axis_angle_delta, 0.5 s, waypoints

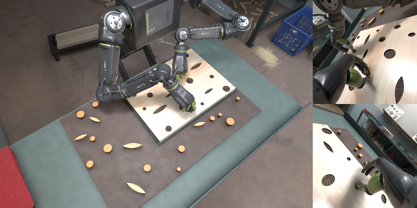R 463 -112 70, 10 4 -99, 93 34 11, 31, tips 14 23 124, 24 69 126, 7 69 125, -10 41 65, -21 38 58. L 290 -36 54, 3 -2 -100, -77 64 -4, 14, tips 15 -32 124, 24 -62 125, 6 -61 125, -10 -42 58, -22 -41 52. Base. Camera 785 -522 937, -41 30 -86, 59 81 0

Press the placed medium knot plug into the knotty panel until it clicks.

right position: 0.4 -0.7 0.6; rotation: -0.42 0.89 -0.19 0.4; gripper: 3.1; thumb: 0.1 0.1 0.0; index: 0.0 0.0 -0.1; middle: 0.0 0.0 0.0; ring: 0.0 0.0 0.0; little: 0.0 0.1 0.1
left position: 1.7 -1.3 1.7; rotation: -0.57 -0.82 -0.01 3.6; gripper: 2.4; thumb: 0.0 0.5 0.0; index: 0.0 -0.5 0.1; middle: 0.0 -0.6 0.0; ring: 0.0 0.4 0.6; little: 0.1 0.2 0.6
base: 0.0 0.0 0.0
